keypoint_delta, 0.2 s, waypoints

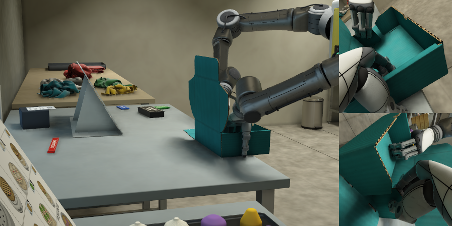R 145 347 1663, -61 78 -18, 19 -8 -98, 1, tips 18 47 130, 23 65 134, 6 63 133, -11 64 131. L 231 384 1447, 5 100 0, 27 -1 -96, 55, tips 12 -13 134, 24 -84 135, 6 -84 134, -11 -90 131. Base. Camera 1182, 0 18 98, 100 0 0

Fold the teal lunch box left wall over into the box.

R492457501526519515525518501t499495501i501502500m500504500r500503500 L501511503504497485499501506t501499500i501489501m501488503r500500500 B500501500
